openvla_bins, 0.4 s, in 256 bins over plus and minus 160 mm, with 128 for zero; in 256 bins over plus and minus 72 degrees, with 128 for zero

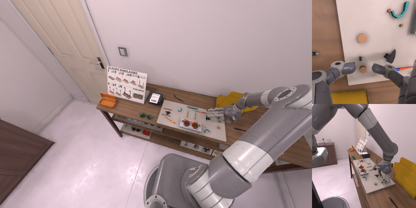R 557 130 912, -13 56 82, -92 -37 11, 34, tips 0 -30 158, 30 122 159, 0 28 160, -30 125 157. Base. Camera 870, 0 -61 -80

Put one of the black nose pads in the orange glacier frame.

132 129 130 128 126 126 57 128 128 128 128 128 128 128 128 128 128 128 128 128 128 128
